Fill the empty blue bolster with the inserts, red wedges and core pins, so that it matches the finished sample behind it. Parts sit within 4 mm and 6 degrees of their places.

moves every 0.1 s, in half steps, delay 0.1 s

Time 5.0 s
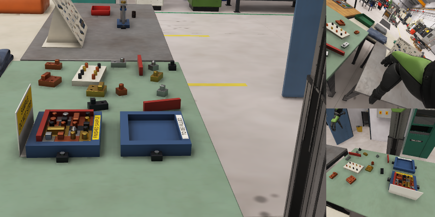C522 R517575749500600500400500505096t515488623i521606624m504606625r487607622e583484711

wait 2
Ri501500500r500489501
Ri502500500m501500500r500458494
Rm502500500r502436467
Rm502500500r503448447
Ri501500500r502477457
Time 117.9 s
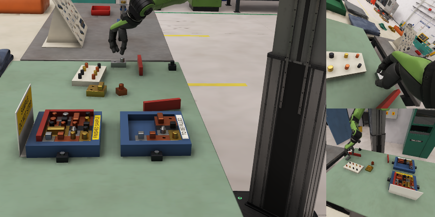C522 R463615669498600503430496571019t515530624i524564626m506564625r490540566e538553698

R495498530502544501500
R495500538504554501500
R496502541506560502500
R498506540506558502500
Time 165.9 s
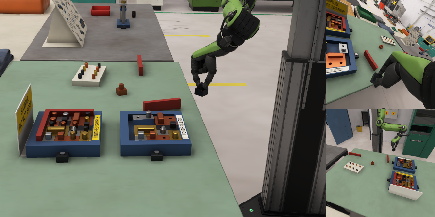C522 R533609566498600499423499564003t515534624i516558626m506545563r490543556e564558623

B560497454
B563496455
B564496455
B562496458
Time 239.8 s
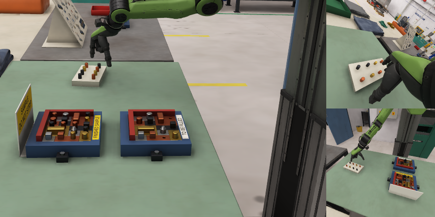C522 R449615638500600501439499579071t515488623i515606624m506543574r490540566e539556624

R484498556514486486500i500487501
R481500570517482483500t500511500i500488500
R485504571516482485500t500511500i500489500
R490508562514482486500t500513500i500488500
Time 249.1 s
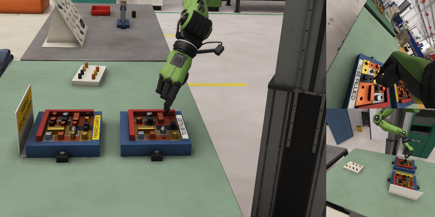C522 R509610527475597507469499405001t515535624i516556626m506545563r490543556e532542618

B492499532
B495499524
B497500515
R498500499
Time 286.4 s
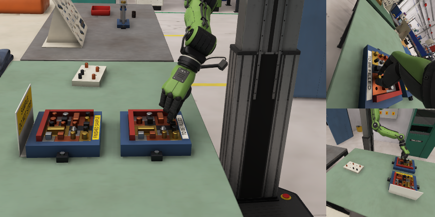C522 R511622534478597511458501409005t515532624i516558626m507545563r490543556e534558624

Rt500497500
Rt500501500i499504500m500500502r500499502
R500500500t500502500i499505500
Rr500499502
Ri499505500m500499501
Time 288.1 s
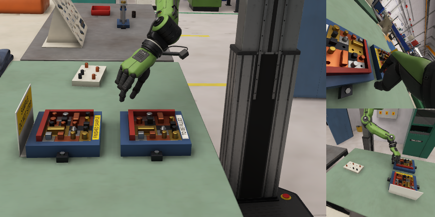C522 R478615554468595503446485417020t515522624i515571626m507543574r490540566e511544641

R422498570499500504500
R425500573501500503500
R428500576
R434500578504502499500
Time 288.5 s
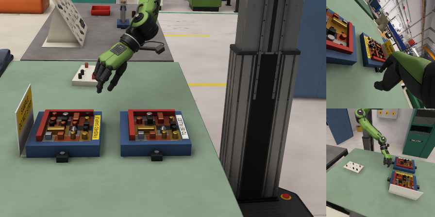C522 R460615569466594502446483417020t515522624i515571626m507543574r490540566e502532649

R437498581505502498500
R440498585506504496500
R445498588508504496500
R450500592508506495500
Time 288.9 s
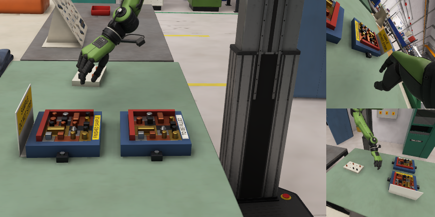C522 R446615587468595506445486418020t515522624i515571626m507543574r490540566e497522653

R457498595509508493500
R465496598510508491500
R473496599510508489500
R485498599510510484500
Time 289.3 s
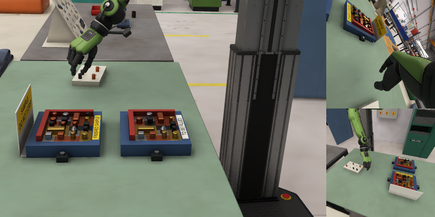C522 R436615608474596514440495420020t515522624i515571626m507543574r490540566e494513656

R495502592508508484500
R494512568503508491500
R493522544498508499500
R495520519497504503500
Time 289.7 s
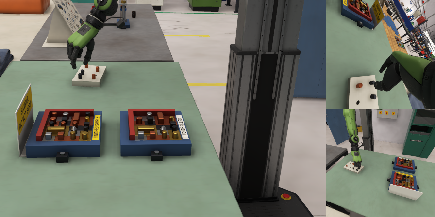C522 R433616627485597520435505424020t515522624i515571626m507543574r490540566e493510660

R500514506
R502508501
hold
hold
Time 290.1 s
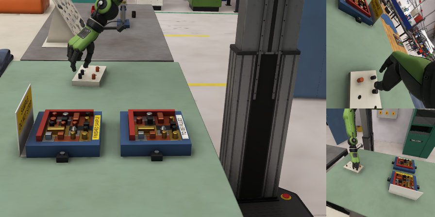C522 R433620630484597519434503425020t515522624i515571626m507543574r490540566e495515662

hold
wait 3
R498510499497500501500t500505500i500493500
R498520499497498503500
R500524500497494501500t500505500i500493500
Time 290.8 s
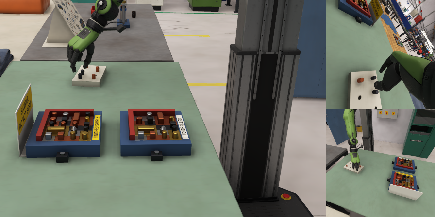C522 R433620629483597518434502425018t515523624i515570626m507543574r490540566e496517663

R502522501497488501500t500505500i501493500
R502516501499490502500t500504500i501493500
R503512499499494502500t500504500i501493500
Rt500505500i501493500
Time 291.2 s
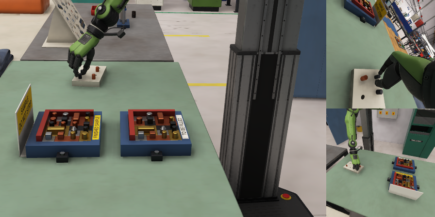C522 R433625630481597515439501421007t515530625i516561626m507543574r490540566e499524663

Rt500505500i501493500
Rt500505500i500498499
Rt500504498i501491497
Rt501510497i502487495m500500497r500500497
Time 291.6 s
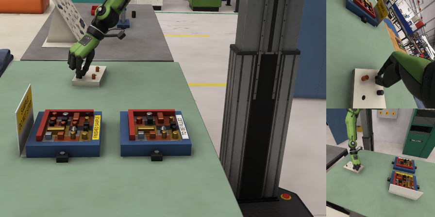C522 R433626629481597515440500420002t515533625i516557627m507543574r490540566e500525663

Rt502515494i503483493
Rt502518494i502487494m500500497r500500497
Rt502517495m500500497r500500497
Rm500500497r500500497
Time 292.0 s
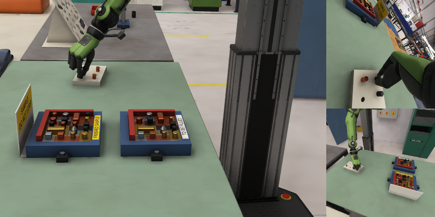C522 R433626629481597515440500420002t515531625i517553626m507543571r490540563e500525663

R500498500500498500500m500500497r500500497
Ri503485494m500500497r500500497
hold
Rm500500497r500501498
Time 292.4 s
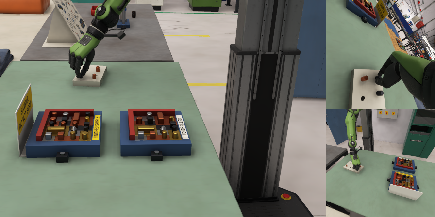C522 R433626630481597515440500420001t515533624i516555626m507543567r490540559e500525663

hold
R500492500501494498500
R500480500502482494500m500501498r500501499
R500466500503468492500
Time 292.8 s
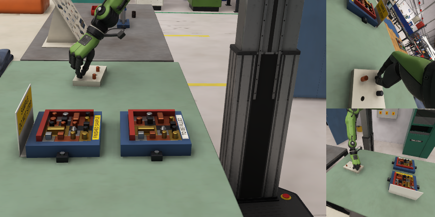C522 R433625629481597515442501419001t515533624i517555626m507543565r490541558e500525663

R500452500504454489500
R498446489503454491500m500501499r499501499
R496452469501466496500
R492468446499484504500
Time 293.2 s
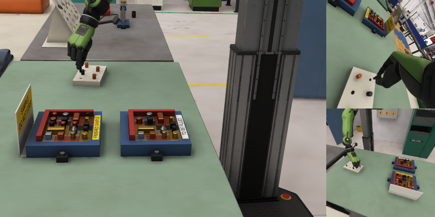C522 R432616628483598512468506405002t515533624i517555626m507545563r490542557e496518661

R487486429494502511500
R487496419488514515500
R493500414486520514500
R501502415488520515500
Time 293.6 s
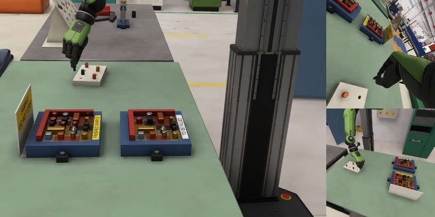C522 R430612614477597507470500404002t515533624i517555626m507545562r489543556e495516656

R509502416489520513500t503515495
R517502417487522512500
R524500417488522510500
R533500420490524509500
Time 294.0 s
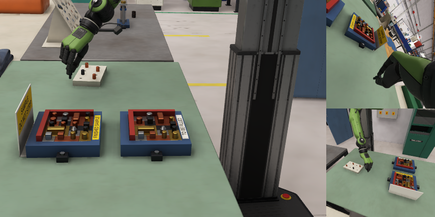C522 R431612595468595503456488411002t515533624i517555626m507545562r489543556e496520652

R541500423491526507500
R549500428492528505500
R556498433494530504500
R563498442496530501500
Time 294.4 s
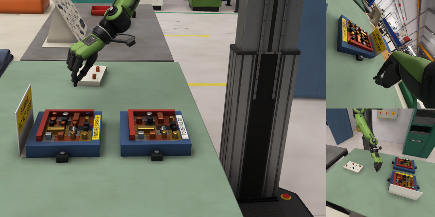C522 R440612579463593503440479423002t515534624i517555626m507545562r489543556e499527648

R571498451497530497500
R574496461499532496500
R578496467501532492500
R581498476503530491500
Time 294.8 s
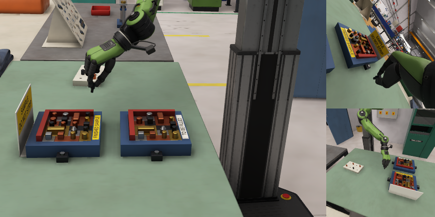C522 R455612568466594510423479439002t515534624i517555626m507545562r489543556e506537642

R582498485506530489500t504514495
R582498498508530490500
R579498511510530491500
R572498511508526490500
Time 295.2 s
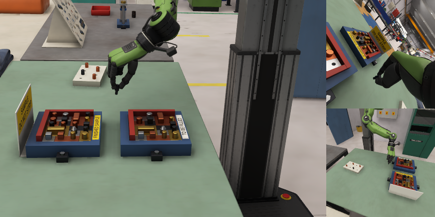C522 R471611564475595518411485456002t516533624i517555626m507545562r489543556e513545637

R562498495504520489500
R547498483501514492500
R528498482498508493500
R513500488
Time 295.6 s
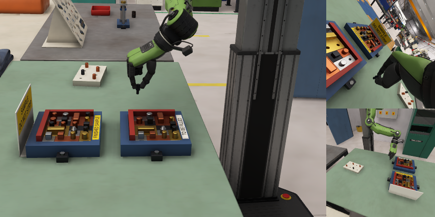C522 R487610565487596525404495473002t517533624i517555626m507545562r489543556e519550633

hold
hold
hold
hold
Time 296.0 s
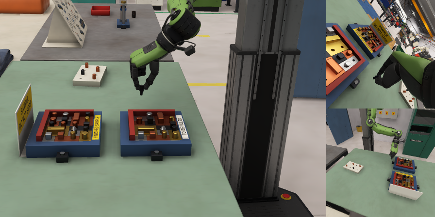C522 R489610563489596525404496474002t517533624i517555626m507545562r489543556e520550631

Rt501514496 B500500505
B500500519
R503500499 B500500538
B500500550
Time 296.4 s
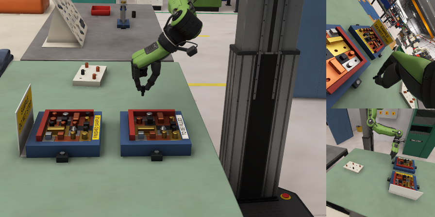C522 R491611560489596524404496472002t517533624i517555626m507545562r489543556e521550629

R503498497 B500500551
B500500541
B500500524
hold
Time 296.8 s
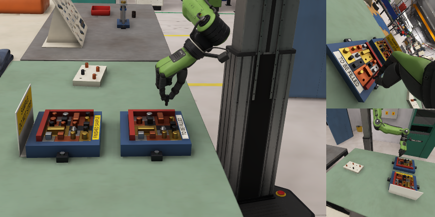C522 R509610543485596523409496458002t517533624i517555626m507545562r489543556e528550616

R497500503
hold
hold
hold
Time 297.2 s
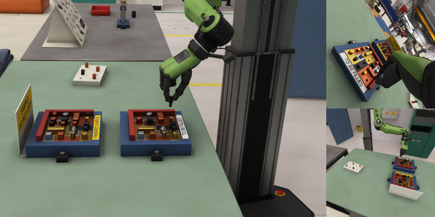C522 R510610542485596522410496457002t517533624i517555626m507545562r489543556e529550615

R503516499501496498500
R504530501499492496500
R504528501499494496500
R502518501499496497500
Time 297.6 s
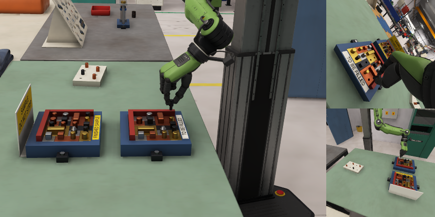C522 R510614542486596522411497455002t517533624i517555626m507545562r489543556e529551616

R503508499
R502504501500498500500
hold
R500500500
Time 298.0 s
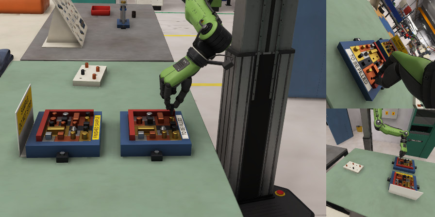C522 R511616542487597521412498453002t517533624i517555626m507545562r489543556e530552616

hold
hold
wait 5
R498504499
R497508501
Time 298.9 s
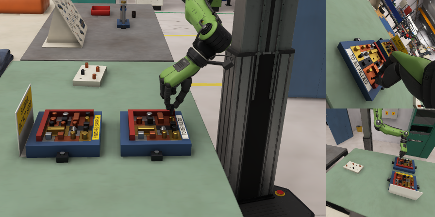C522 R511616542487597521412498452002t517533624i517555626m507545562r489543556e530552616

R497510501501500498500
R500508500
R500506500500498500500
R500508500500498500500
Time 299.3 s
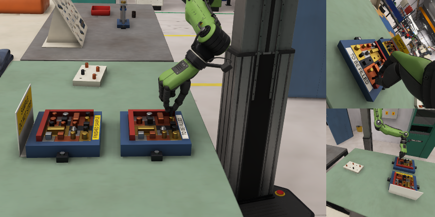C522 R510618542487597522412499452002t517533624i517555626m507545562r489543556e531552616

R499508502
R502506501
R500504500500500500500
hold
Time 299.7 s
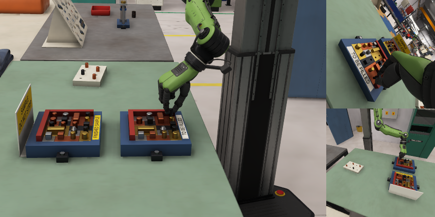C522 R510620542488597522413500452002t517533624i517555626m507545562r489543556e531552616

hold
hold
R502508501500498500500t500507498i500492497
R500514500501498498500t500501500i500499500
R500510500t500498500i500501500
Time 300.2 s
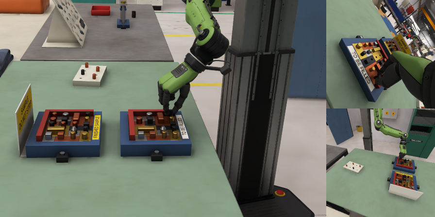C522 R510621542488597522413501451003t517533624i517556626m507545562r489543556e531553616

Rt500497500i500502500
Rt500496500i500503500
R499496502i500504500
R502480501499500504500t500497500
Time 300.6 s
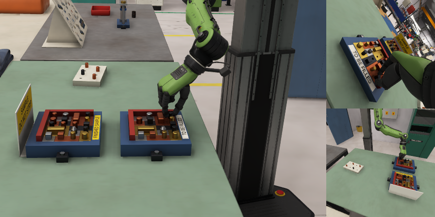C522 R510622542489597522413501451007t517530624i517559626m507545562r489543556e532553616

R502462501498500506500
R500462500500500506500t500498500
R500474500t499501500i499502499m500499504r500499504
R501486498t499503500m500498507r501498506
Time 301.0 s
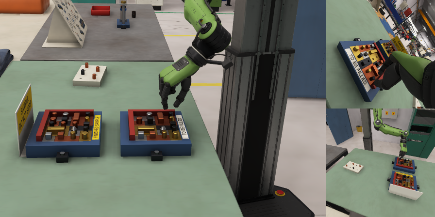C522 R510615542485597521413498451011t517527624i517561626m507545563r489543556e529551617

Rm500499508r501497507
R502500501500500500500t499502500i499501500r500499505
R502500501t499501500i499500500m499500505r500500504
Rm499500502
